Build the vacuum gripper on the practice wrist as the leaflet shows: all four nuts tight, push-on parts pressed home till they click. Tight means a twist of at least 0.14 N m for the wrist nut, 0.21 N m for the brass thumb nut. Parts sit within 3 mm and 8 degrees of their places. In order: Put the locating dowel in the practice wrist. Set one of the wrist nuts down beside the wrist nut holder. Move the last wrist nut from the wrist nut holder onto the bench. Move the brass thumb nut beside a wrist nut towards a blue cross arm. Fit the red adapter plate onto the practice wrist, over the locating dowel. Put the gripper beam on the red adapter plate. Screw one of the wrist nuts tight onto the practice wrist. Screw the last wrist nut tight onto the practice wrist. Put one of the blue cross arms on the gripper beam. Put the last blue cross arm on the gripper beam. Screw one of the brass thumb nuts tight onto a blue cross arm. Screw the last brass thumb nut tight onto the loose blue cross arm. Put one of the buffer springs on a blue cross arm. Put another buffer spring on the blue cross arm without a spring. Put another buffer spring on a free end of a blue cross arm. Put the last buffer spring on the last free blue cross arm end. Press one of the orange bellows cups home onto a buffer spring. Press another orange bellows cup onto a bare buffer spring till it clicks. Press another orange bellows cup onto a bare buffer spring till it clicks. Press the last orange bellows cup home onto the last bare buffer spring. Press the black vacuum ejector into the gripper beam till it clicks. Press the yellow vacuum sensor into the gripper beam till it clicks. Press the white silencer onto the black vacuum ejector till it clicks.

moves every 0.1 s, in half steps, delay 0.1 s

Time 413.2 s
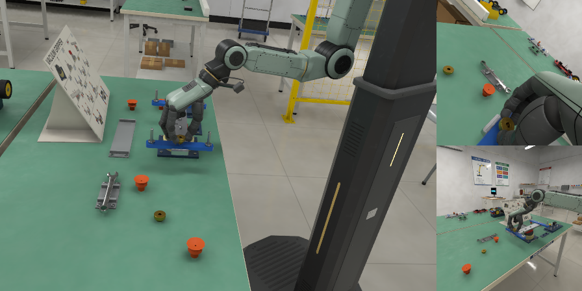C528 R485623495496600498406496465019t520537649i531575649m508575649r487552567e593570544

R502504499502550499500
R502502499502552499500
R501504497502554499500
R501504497502556499500
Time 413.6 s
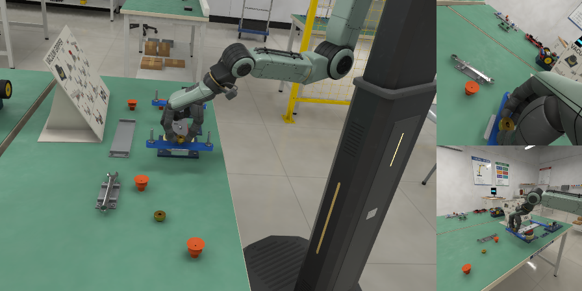C528 R485623494496600500401496510019t520537649i531575649m508575649r487552567e591570542

R502502499502560499500
R501504497502562499500
R501504497502562499500
R501502497501562497500
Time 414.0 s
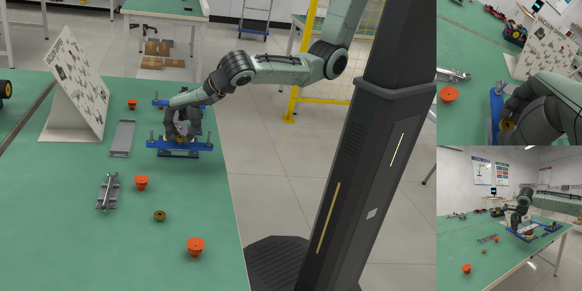C528 R485623494496600501413495548019t520537649i531575649m508575649r487552567e585569536

R499502498501562497500
R499502498502562496500
R499502498502564496500
R499502498501564497500
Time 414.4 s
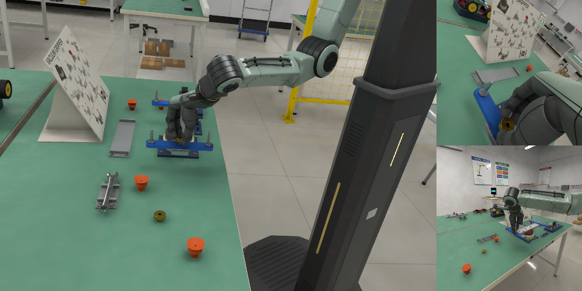C528 R485623494497600503450496587019t520537649i531575649m508575649r487552567e571563523

R499502498501562497500
R499502498501562497500
R499500498500562496500
R499500498500552496500
